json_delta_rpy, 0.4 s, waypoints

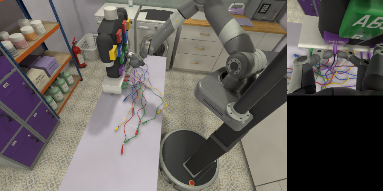R 689 261 144, 46 39 -79, 73 -68 9, 13, tips 0 -20 158, 30 119 162, 0 17 160, -30 116 164. Base. Camera -99 689 887, 51 -39 -76, -58 -82 3

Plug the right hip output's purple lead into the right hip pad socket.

{"arm": {"position": {"x": -1.6, "y": -4.6, "z": -10.1}, "rotation": {"roll": 0.3, "pitch": -0.4, "yaw": 0.0}, "thumb": {"thumb_x": 0.0, "thumb_y": 0.3, "thumb_z": 0.2}, "index": {"index_x": 0.0, "index_y": 5.6, "index_z": -5.0}, "middle": {"middle_x": 0.0, "middle_y": 0.2, "middle_z": -0.1}, "ring": {"ring_x": 0.0, "ring_y": 9.5, "ring_z": -8.4}}, "base": {"forward": -0.1, "left": 0.0, "turn_left": 0.0}}
